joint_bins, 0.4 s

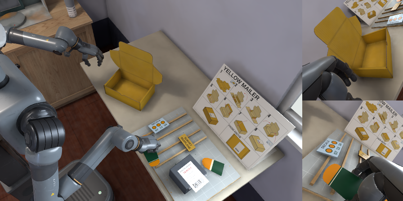R joints -31 15 -5 132 -5 -67 30, 384 -341 903, 1 0 -100, 93 -38 1, 39, tips 16 17 123, 26 76 124, 6 69 123, -13 42 57. L joints 20 77 -40 132 50 -49 28, 493 188 1004, 1 0 -100, -82 57 -1, 36, tips 16 -20 123, 26 -73 124, 6 -73 124, -15 -73 121. Torso joints 757. Base. Camera 21 -731 2019, 41 42 -81, 71 -70 0

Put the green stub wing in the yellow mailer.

134 132 134 149 137 101 125 64 128 128 128 128 128 128 128 128 128 128 128 128 128 128 128 128 128 128 128 96 128 128 128 128 128 128 128 128 128 128 128 128 128 128 128 128
